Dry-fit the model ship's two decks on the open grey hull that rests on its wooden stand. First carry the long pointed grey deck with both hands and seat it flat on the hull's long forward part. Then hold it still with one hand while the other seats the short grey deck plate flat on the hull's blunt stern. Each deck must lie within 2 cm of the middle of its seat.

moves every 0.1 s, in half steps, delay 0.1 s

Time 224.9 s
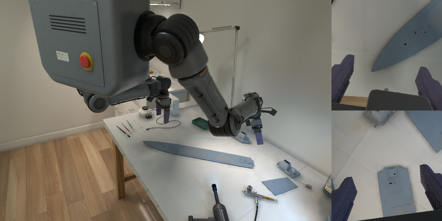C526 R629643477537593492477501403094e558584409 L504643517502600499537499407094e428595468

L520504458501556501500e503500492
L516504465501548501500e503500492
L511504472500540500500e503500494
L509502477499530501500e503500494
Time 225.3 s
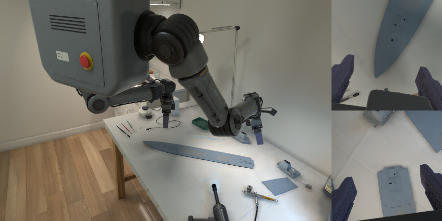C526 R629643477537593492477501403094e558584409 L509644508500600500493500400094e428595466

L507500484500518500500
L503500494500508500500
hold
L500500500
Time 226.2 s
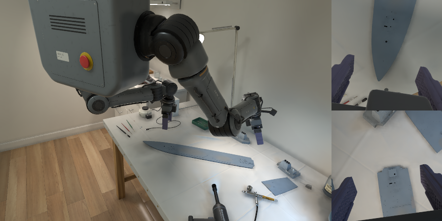C526 R629643477537593492477501403094e557584409 L510644505500600500478500403094e429595465

R499542499e499538501 L500542500e500538500
R499552501e500540503 L500552500e500540497
R500548500e501538501 L500548500e499540499
R500538500e501538501 L500540500e500540500
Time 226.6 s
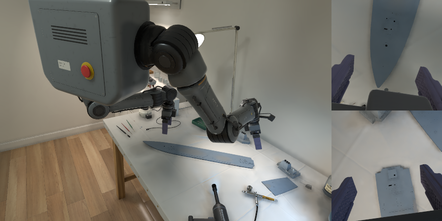C526 R629652477536593492477501403094e557591409 L510653505500600500478500402094e429603465

R500536500e500540500 L500538500e500540500
R500540500e500540500 L500540500e500540500
R499538499e500540500 L500538500e500540500
R500538500e500540500 L500538500e500540500
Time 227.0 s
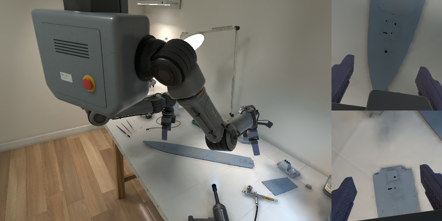C526 R629661477536593492477501403094e557600409 L510662505500600500478500402094e429611465

R500534500e499540501 L500532500e499540501
R500522500e499534501 L500520500e499534501
L500506500
hold
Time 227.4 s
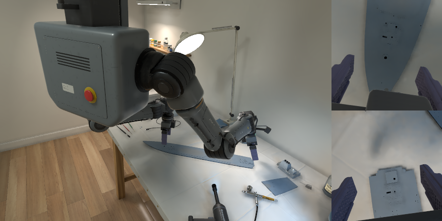C526 R629668477536593492477500403094e557609409 L510669505500600500478500402094e429620466

hold
hold
hold
R503516497 L490518501
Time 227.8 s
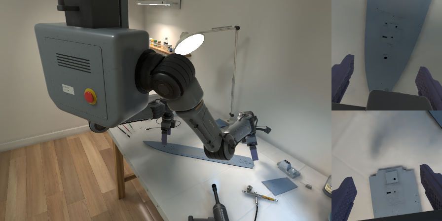C526 R629668477537593492477501403094e557609409 L510669505500600500478500402094e429620466

R504532496497500500500 L479534504
R504538496 L476540504500502500500
R503534497500500500500 L482536504
R504530496 L486532503
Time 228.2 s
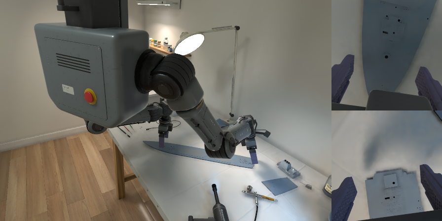C526 R630674477536593491477499403094e558608410 L506675505500600500477500403094e426621465

R504528496 L490530501
R501524499 L493524501
R500520500 L496520501
R500514500 L499516501
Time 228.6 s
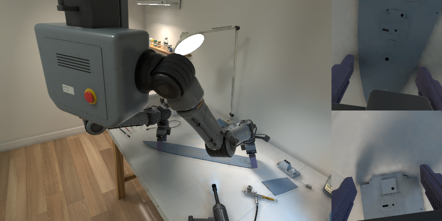C526 R630680476536593491477500403094e558608410 L504681506500600500477500403094e424622464

R500510500 L500510500
R501506501 L500504500
hold
hold
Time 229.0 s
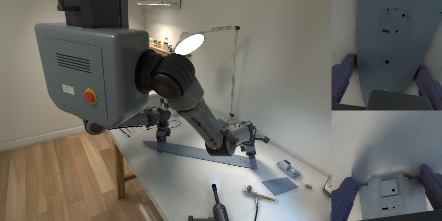C526 R631682476536593491477500403094e558607411 L504683506500600500477500403094e424622464

hold
R499500499500500500496 L500500500500500500496
hold
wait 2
R500500500500500500496 L500502500500500500496
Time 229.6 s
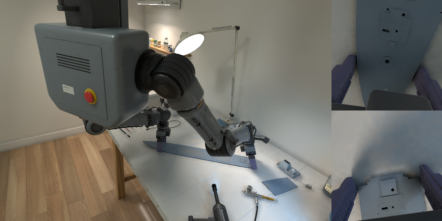C526 R630682476536593491477500403091e558607411 L504683506500600500477500403090e424622463

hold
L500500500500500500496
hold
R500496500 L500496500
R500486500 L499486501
